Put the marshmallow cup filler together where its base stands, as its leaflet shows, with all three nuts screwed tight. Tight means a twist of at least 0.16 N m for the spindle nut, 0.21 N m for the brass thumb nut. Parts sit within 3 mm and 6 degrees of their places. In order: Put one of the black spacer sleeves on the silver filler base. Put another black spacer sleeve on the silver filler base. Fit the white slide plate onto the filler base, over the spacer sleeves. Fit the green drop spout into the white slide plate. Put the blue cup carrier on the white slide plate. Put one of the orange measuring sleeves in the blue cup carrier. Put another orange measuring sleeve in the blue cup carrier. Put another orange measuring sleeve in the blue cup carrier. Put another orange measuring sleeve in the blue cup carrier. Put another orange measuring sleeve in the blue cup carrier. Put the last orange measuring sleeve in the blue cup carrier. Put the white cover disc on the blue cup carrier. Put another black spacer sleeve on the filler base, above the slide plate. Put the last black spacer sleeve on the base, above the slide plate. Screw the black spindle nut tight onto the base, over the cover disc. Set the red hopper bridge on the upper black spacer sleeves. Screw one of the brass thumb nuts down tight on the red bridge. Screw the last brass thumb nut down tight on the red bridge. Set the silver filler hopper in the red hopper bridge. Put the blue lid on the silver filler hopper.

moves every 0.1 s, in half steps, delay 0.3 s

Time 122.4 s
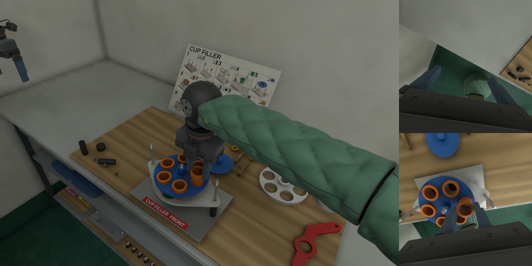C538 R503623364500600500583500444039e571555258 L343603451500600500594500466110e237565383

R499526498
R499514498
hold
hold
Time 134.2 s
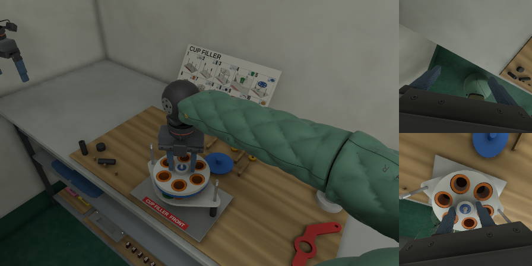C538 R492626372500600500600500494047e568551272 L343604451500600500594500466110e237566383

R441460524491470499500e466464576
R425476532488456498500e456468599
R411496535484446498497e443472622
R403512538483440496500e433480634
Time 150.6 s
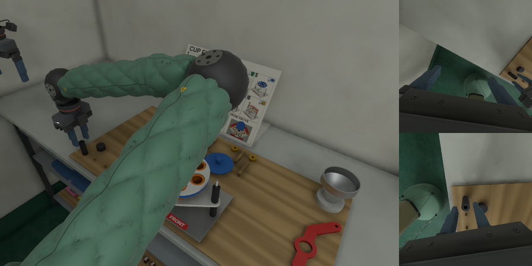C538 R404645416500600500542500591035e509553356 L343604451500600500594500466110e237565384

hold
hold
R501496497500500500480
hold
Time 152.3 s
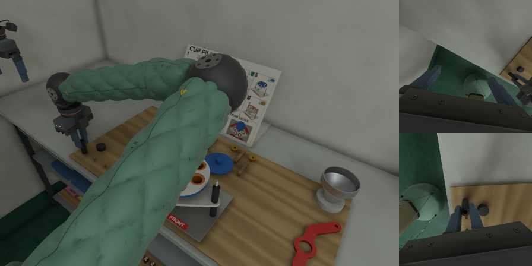C538 R404646416500600500542500591019e510554356 L343604451500600500594500466110e237565384

R588432461e570478438
R597434457e575480429
R598438455
R599440456
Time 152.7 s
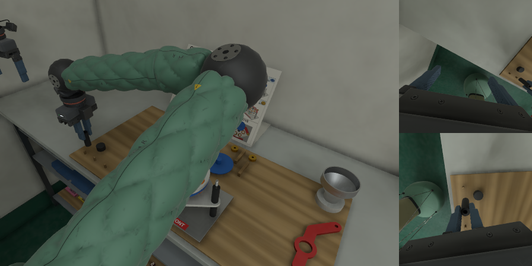C538 R413634412500600500542499591019e518547348 L343604451500600500594500466110e237565384

R603442455
R603446455e566498418
R604450454e561498415
R604454452e559504414
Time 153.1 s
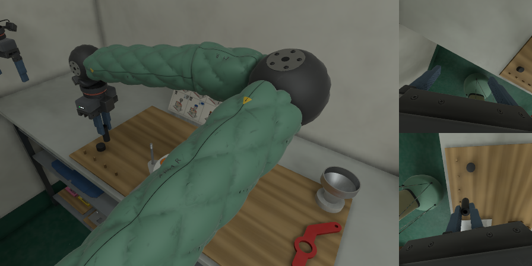C538 R434620403500600501543499591019e535542330 L343603451500600500594500466110e237565383

R591466458e548512427
R577478465e537516442
R551494477e526516464
R529504486e514514486
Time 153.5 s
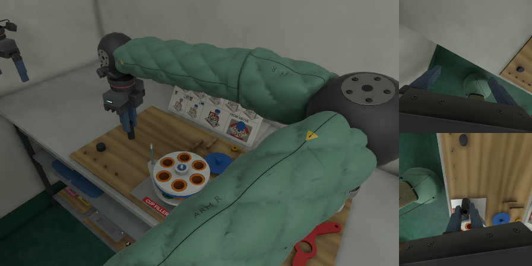C538 R457609394500600501542499591019e550542308 L343603451500600500594500466110e237565383

R512506493e503508501
hold
hold
R501496497
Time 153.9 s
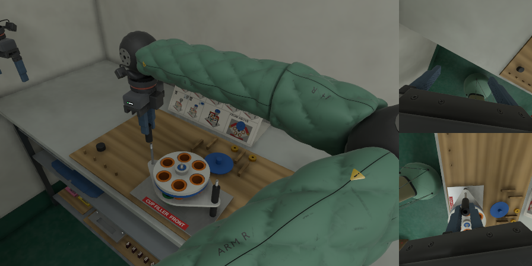C538 R469608388500600500542500591019e557544298 L343603451500600500594500466110e237565383

hold
hold
hold
hold
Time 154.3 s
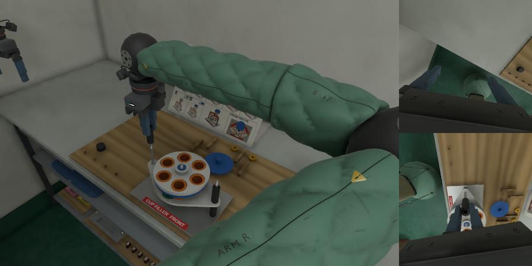C538 R469608388501600500543500591019e557544297 L343604451500600500594500466110e237566383

hold
R501500497501500502500
R502504495499500503500
R502508495
R501510497
R501516497
R501524497
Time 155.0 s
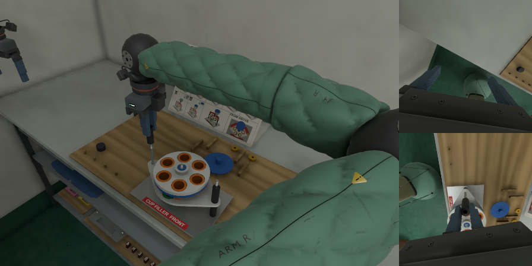C538 R469609388500600500543500591019e557545297 L343604451500600500594500466110e237566383

R501544497
R501560497e502530521
R501566497e500528522
R501560497e499526520
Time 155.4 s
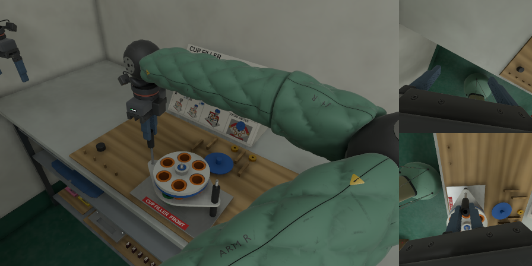C538 R469613388499600499543501591019e558547298 L343604451500600500594500466110e237566383

R501538497
R501522497
hold
hold
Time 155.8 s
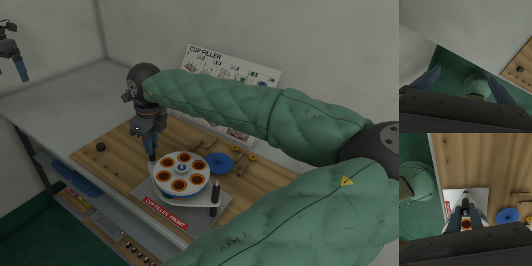C538 R469627388499600499542501591019e559552300 L343604451500600500594500466110e237565383

hold
R501498497
R501498497500500500510
hold
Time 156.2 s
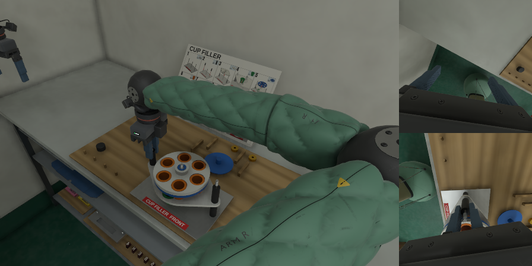C538 R469630388499600499543501591019e559553301 L343603451500600500594500466110e237565383

hold
hold
R501494497
R501482497
R499470498
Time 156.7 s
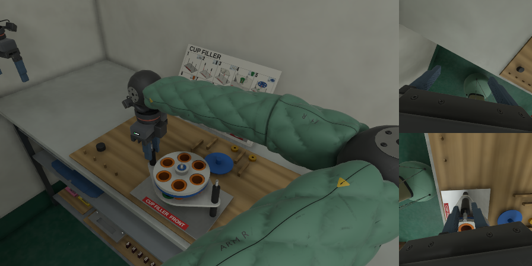C538 R469630388499600499543501591029e559553301 L343604451500600500594500466110e237565383

R491468504
R477472513500500500503
R452488530e465486559
R428506546502502499504e447488588
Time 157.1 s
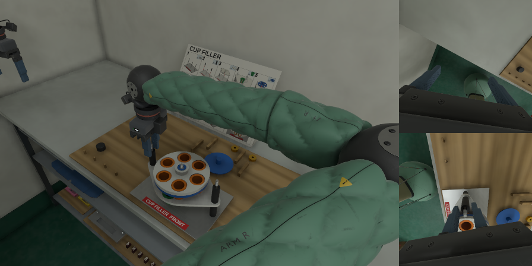C538 R469626388499600499543501591029e559552300 L343604451500600500594500466110e237565383

R411524557e435498603
R404532562500502500504e429506608
R405538559500504500500e425514605
R406542557503504501503e422524602
